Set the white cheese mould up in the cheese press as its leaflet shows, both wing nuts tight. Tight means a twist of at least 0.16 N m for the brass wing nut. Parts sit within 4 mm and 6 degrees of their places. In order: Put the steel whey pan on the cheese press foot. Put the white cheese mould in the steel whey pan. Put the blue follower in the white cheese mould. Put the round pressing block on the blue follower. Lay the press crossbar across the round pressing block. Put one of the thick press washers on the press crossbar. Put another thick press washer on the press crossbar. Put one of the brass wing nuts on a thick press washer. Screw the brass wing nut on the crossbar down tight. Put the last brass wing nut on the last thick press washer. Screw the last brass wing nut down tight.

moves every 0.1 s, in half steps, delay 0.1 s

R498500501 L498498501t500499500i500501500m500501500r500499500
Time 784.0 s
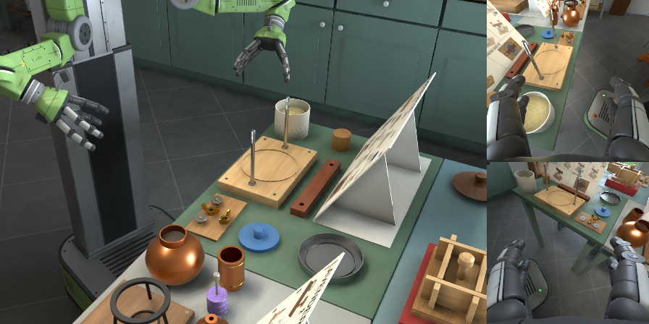C534 R412671536582558503512488402126t518426647i518574647m482574647r482426647e382638608 L515671616477558422404501529126t518574647i518426647m482426647r482574647e456619645

R496500493 L500490500t500496500i500504500m500504500r500496500
R492500479 L504478501500498500500t500490503i500516504m500516504r500484504e500496500
R490500463 L520462505504492501500t500498500i500502500m500502500r500498500e502500501
R489498449e492510477 L537450509511482503500t500494501i500509502m500509502r500491502e507504502
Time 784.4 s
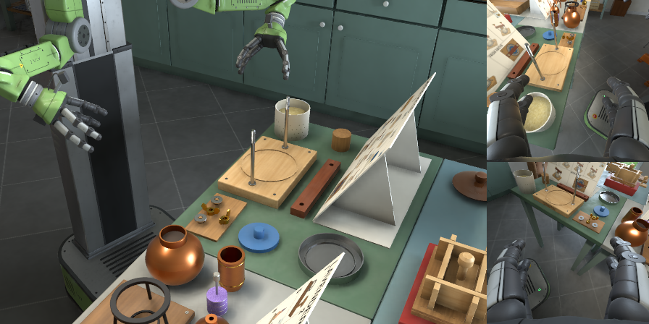C534 R411671532581558503513488402126t518426647i518574647m482574647r482426647e381639604 L517666617479559422404501527115t518567648i518436649m482436649r482565649e456619645

R498496445501504502500e480510456 L555444506516470506500t500483503i500526503m500526503r500474503e509506502
R511492446503506503500e488504476 L565448504520460507500t500499500i500502500m500502500r500498500e508506500
R530488449503514505500 L572454498522454505500t500508498i500488497m500488497r500512497
R546484449506520509500 L577456492520450505500
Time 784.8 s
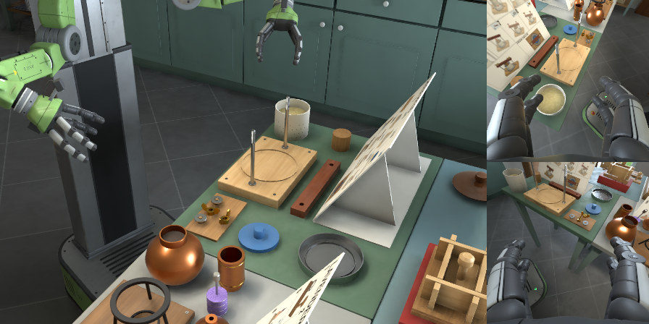C534 R414669520580560500508490401126t518426647i518574647m482574647r482426647e377640596 L531656618497569428400494499107t518564649i518441650m482441650r482559650e458620646

R563482450507526511500 L579464486518448504500t500505498i500490497m500490497r500510497
R578478451507532513500 L579468477515448502500
R587478454507534513500 L572476469513448501500
R592476457507534511500 L568482461510450499500
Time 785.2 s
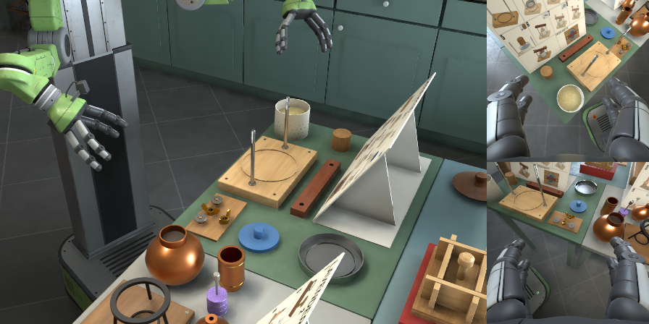C534 R430666509573568489488496401126t518426647i518574647m482574647r482426647e371642590 L548649614519577440408493462122t518569647i518431647m482431647r482569647e462620644

R596478463506536509500 L564490452508450498500
R595480467506536507500 L560498445507450496500
R597482468504536507500 L555508442505450495500
R598484470504536507500 L546518440504450493500
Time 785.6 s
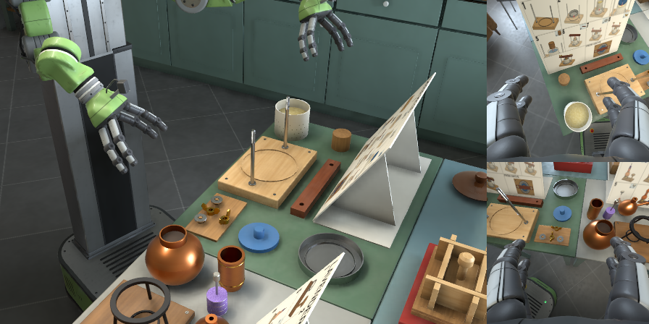C534 R450662501563573475463500407126t518426647i518574647m482574647r482426647e373642579 L562649603539580454428496431122t518569647i518431647m482431647r482569647e465621641

R601488474503536505500 L537528443502454491500
R599492476503536503500 L528534447499458490500
R588500479501530502500 L518544458500466492500
R571506486501520502500 L510552468498474494500
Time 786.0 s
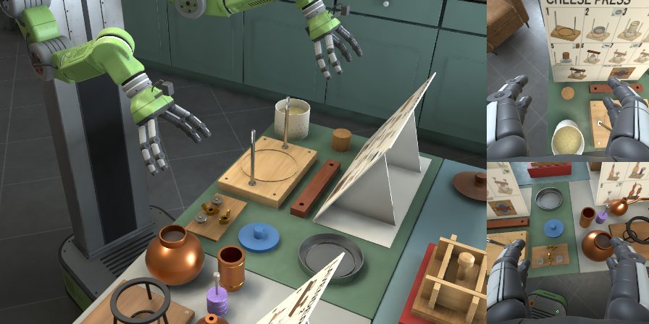C534 R471661495552576462441500419126t518426647i518574647m482574647r482426647e385640568 L570656592555578470452499412122t518569647i518431647m482431647r482569647e465624637

R547514492500510500500 L503552481499484496500
R524520496 L499544490499492496500
R508514498499502498500 L495528497
R500506500 L494512500
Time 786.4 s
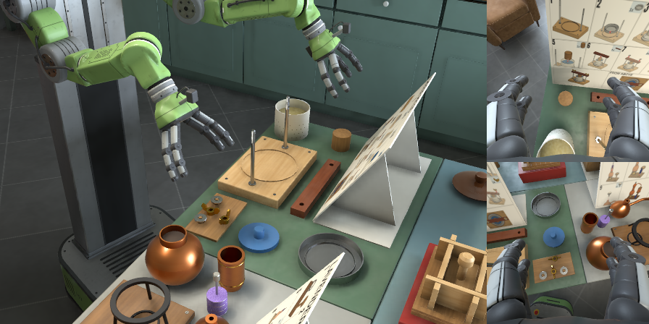C534 R479665494550577460437500422126t518426647i518574647m482574647r482426647e389639565 L571665589559577474459499409122t518569647i518431647m482431647r482569647e464627636

hold
hold
hold
hold
hold
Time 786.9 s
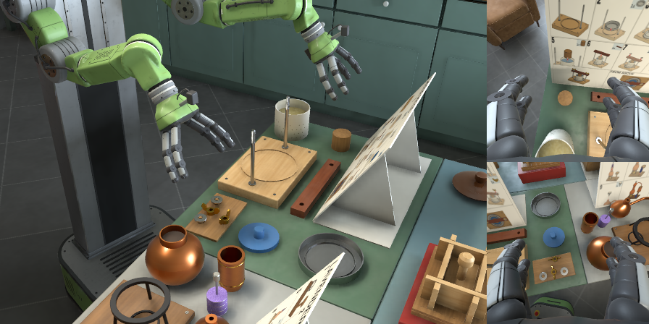C534 R479665494550576460437500422126t518426647i518574647m482574647r482426647e389639565 L571665589559577473459500409122t518569647i518431647m482431647r482569647e464627636

R496498501 L497496503
hold
hold
hold
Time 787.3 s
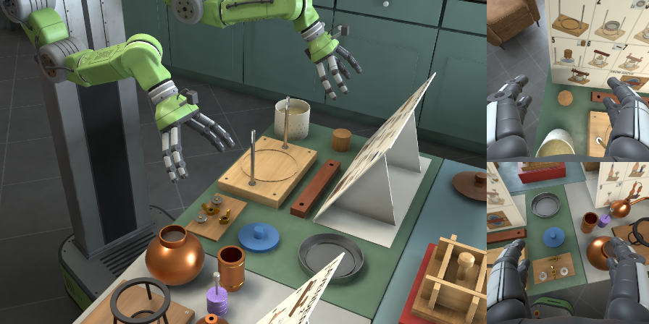C534 R478665494550576460437500422126t518426647i518574647m482574647r482426647e389639565 L571665589559577473459500409122t518569647i518431647m482431647r482569647e464627636

hold
B503497504
B510490513
B521481527
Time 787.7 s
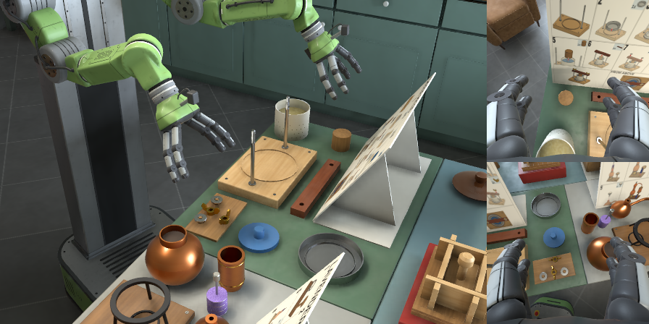C534 R481664494551576460439500421126t518426647i518574647m482574647r482426647e390639563 L572665591559576474461499408122t518569647i518431647m482431647r482569647e464627635

L497500490502498499500 B531473539
L498500486 B539466548
B544461554
B547460557
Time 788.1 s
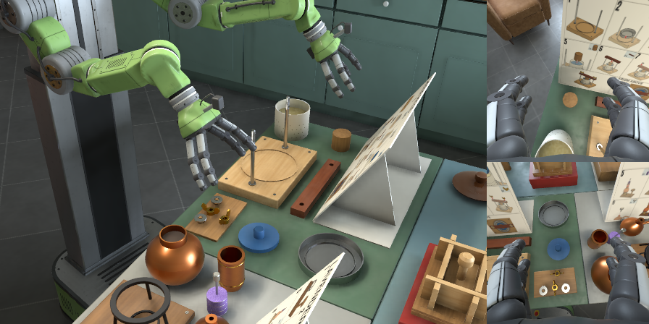C534 R498665484556576468450500414126t518426647i518574647m482574647r482426647e399639542 L575665592562576483474500403122t518569647i518431647m482431647r482569647e462627623

B546461557
B542464553
B536469546
B528476535
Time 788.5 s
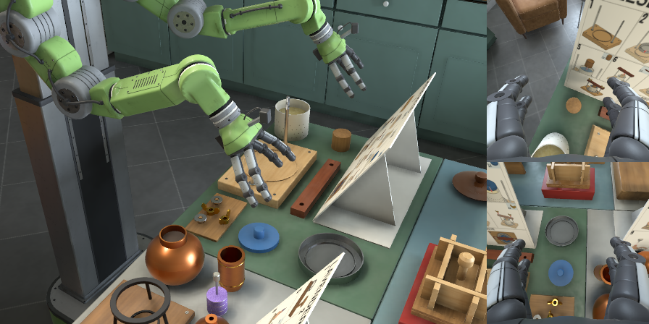C534 R522665477561577478465501406126t518426647i518574647m482574647r482426647e413639519 L580665597564577495491500400122t518569647i518431647m482431647r482569647e463627609

B518484523
L496498507
hold
hold
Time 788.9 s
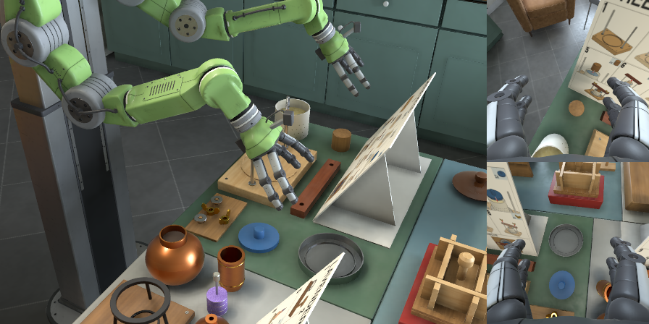C534 R526665476561577480468501405126t518426647i518574647m482574647r482426647e417639514 L580665598564577496494500400122t518569647i518431647m482431647r482569647e463627606

hold
hold
hold
hold
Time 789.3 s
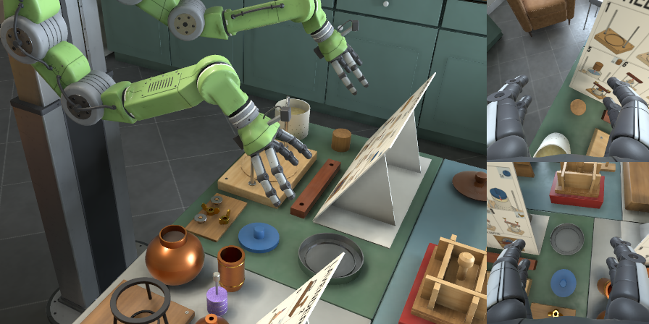C534 R526665477561577480468500405126t518426647i518574647m482574647r482426647e418639514 L580665599564577496494500400122t518569647i518431647m482431647r482569647e464627606

hold
hold
hold
hold
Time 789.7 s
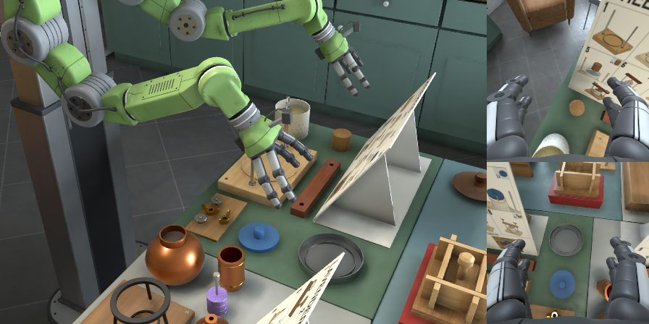C534 R526665477561576480468500405126t518426647i518574647m482574647r482426647e417639514 L580665598564577496494500400122t518569647i518431647m482431647r482569647e463627606

R498508501e502508499 L500508500e504510499
R499526498e502524499 L499524498e502524499
R499540498e502538499 L499540498e500538500
R499548498e500544500 L498548499e500544500
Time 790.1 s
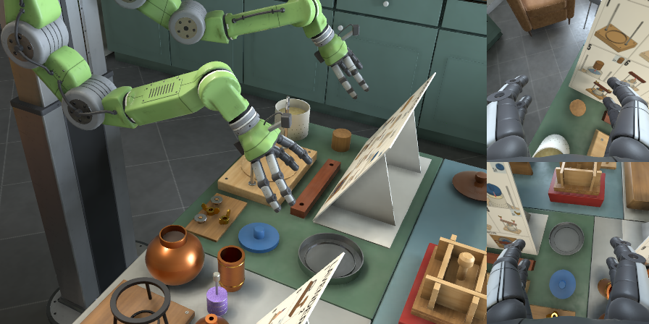C534 R526670477561577480468500405126t518426647i518574647m482574647r482426647e417644514 L580670598564577496494500400122t518569647i518431647m482431647r482569647e463632606

R498548501e500544500 L498548501e500546500
R496546501e500544500 L496546501e500546500
R496542501e500544500 L496542501e500544500
R498542501e502544499 L496542501e500544500
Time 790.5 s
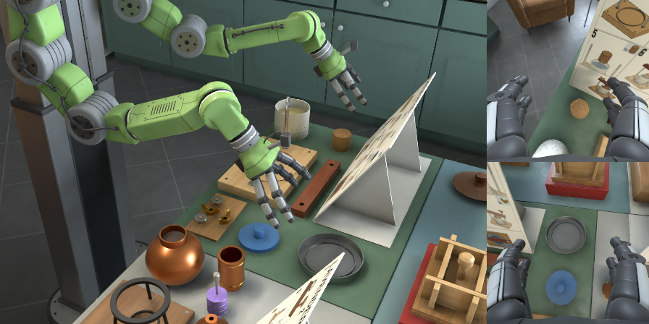C534 R526682477561576480468500405126t518426647i518574647m482574647r482426647e417653514 L580682598564577496494500400122t518569647i518431647m482431647r482569647e463642606

R498534501e504542499 L498534501e502540499
R498520501e504532499 L498520501e504530499
hold
hold
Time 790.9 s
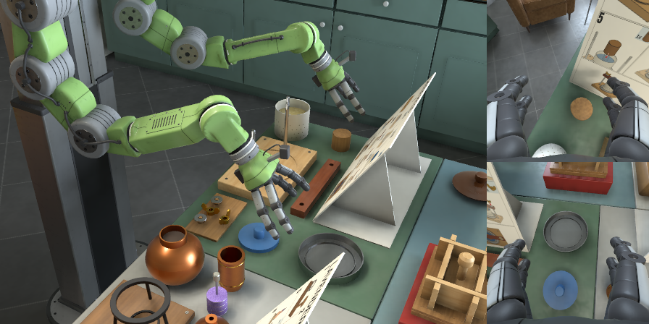C534 R526686477561576480468500405126t518426647i518574647m482574647r482426647e417660514 L580686598564577496494500400122t518569647i518431647m482431647r482569647e463648606

hold
hold
hold
Rt500498499i500502499m500502499r500498499 L499498498
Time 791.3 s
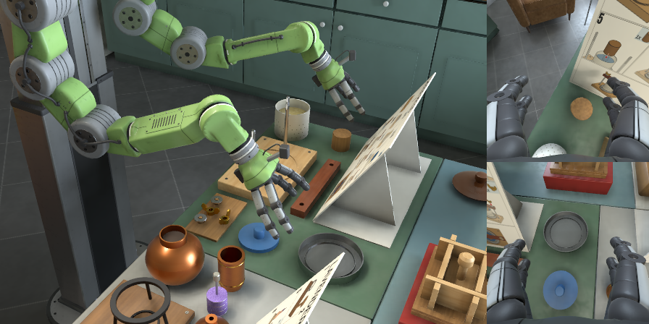C534 R526686477561576480468500405126t518426647i518574647m482574647r482426647e417660514 L580686598564577496494500400122t518569647i518431647m482431647r482569647e463648606

Rt500491495i500509495m500509495r500491495
Rt500482488i500519489m500519489r500481489
Rt500477484i500524485m500524485r500476485
Rt500482485i500520486m500520486r500480486
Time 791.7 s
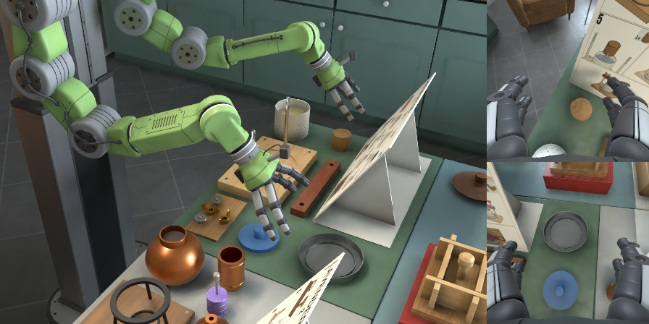C534 R526686477561576480468500405126t518404632i518595635m482595635r482405635e417660514 L580686598564577496494500400122t518569647i518431647m482431647r482569647e463648606

Rt500491491
Rt500497497i500505496m500505496
hold
hold
R508504498501498502500t500506505i500493504m500493504r500507504
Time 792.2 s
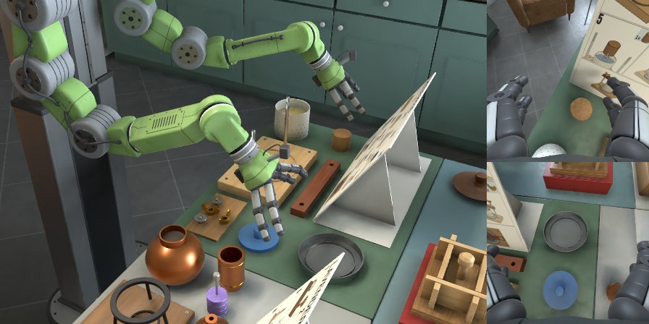C534 R526686477561576480468500405126t518399627i518603628m482603628r482399629e417660514 L580686598564577496494500400122t518569647i518431647m482431647r482569647e463648606

R517512495500494506500t500512510i500487508m500487508r500513508
R530520490498482517500i500487508m500487508
R540528487496472526500t500507505i500495503m500495503r500505503
R546528488497466530500t500503502i500496502m500496502r500503502
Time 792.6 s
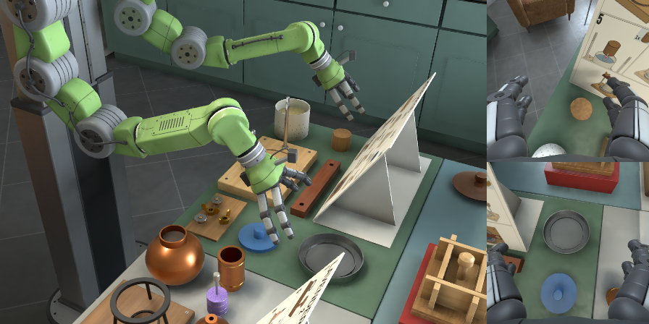C534 R531689476556581484477497403126t518410636i518590636m482590636r482410636e428656510 L580685598564577496494500400122t518569647i518431647m482431647r482569647e463648606

R544528488500464531500t500504502i500494503m500494503r500506503
R543526489502462531500t500501500i500498501m500499501r500501501
R543526489503462528500t500504502i500495503m500495503r500506503
R544526488505462526500t500508504i500488506m500488506r500512506 L496498501
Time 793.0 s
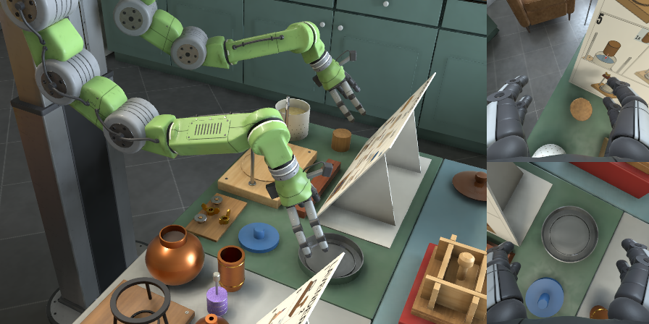C534 R541697474538592497505495400126t518413638i518586638m482587638r482413638e447645502 L580686598564577496494500400122t518569647i518431647m482431647r482569647e463648606

R543526489504464524500t500511506i500482508m500482508r500518508
R533520491504476515500t500496498i500506497m500505497r500494497
R521514494502488506500
R508506498t500492496
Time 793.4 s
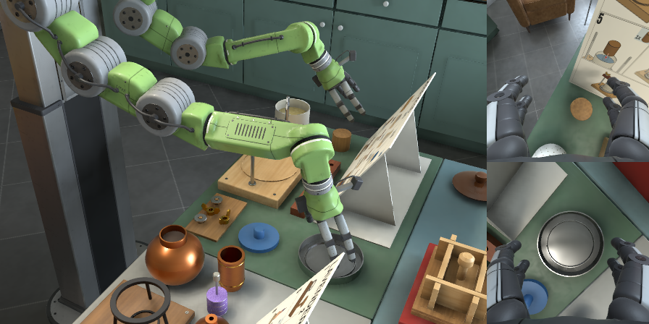C534 R549702472523597507528500404126t518417641i518580642m482579642r482420642e463631495 L580686598564577496494500400122t518569647i518431647m482431647r482569647e463648606

hold
Rm500502499
hold
R498502499500500500500
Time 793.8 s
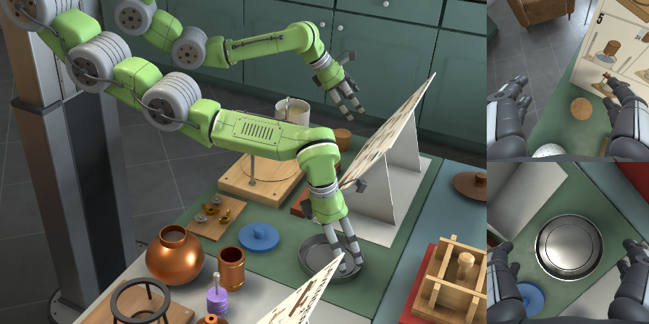C534 R550703472524597507528500404126t518412638i518588638m482588638r482412638e463631495 L580685598564577496494500400122t518569647i518431647m482431647r482569647e463648606

R498512499
R495524497
R493534498
R493536496
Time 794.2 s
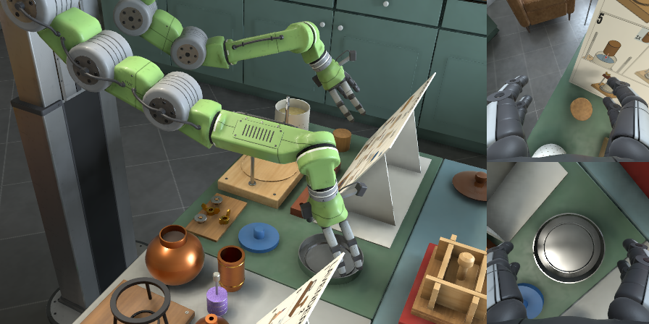C534 R550707471523597507529500404126t518412638i518588638m482588638r482412638e464630494 L580686598564577496494500400122t518569647i518431647m482431647r482569647e463648606

R493534498
R496524499
R498510501
hold
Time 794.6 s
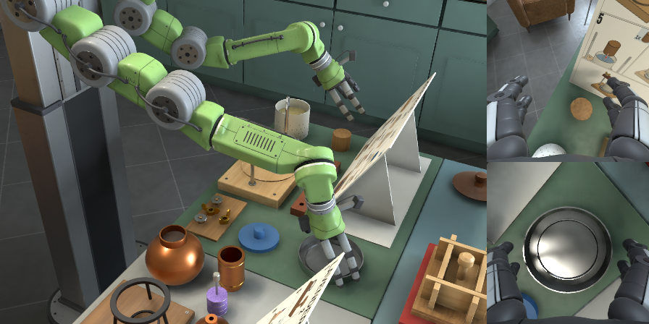C534 R549713471523597507529500404126t518412638i518588638m482588638r482412638e466628493 L580686598564577496494500400122t518569647i518431647m482431647r482569647e463648606

hold
R496498501t500503502i500498501m500499501r500502501
Rt500509506i500492505m500493505r500507505
Rt500512507i500489507m500489507r500511507
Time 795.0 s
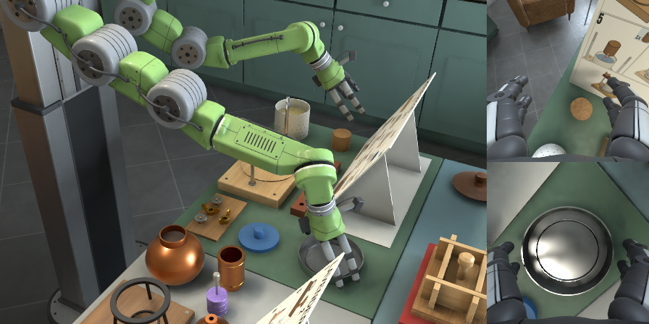C534 R549714471523597507529500404126t518416641i518586639m482586639r482414639e466628493 L580686598564577496494500400122t518569647i518431647m482431647r482569647e463648606

Rt500511506i500490507m500489507r500511507
Rt500509503i500490505m500489505r500511505
Rt500496498i500489503m500490503r500511503
Ri500499500m500499500r500501500
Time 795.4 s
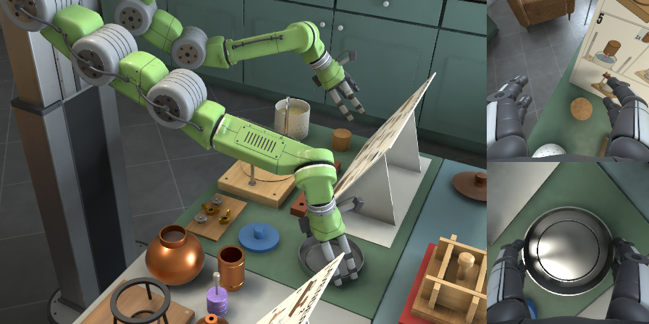C534 R549714471523597507529500404126t518424645i518576645m482576645r482424645e466628493 L580686598564577496494500400122t518569647i518431647m482431647r482569647e463648606

Rt500510503i500480506m500481506r500520506
Rt500526507i500457507m500458507r500544508
Rt500536506i500440503m500441504r500561504
Rr500561504
hold
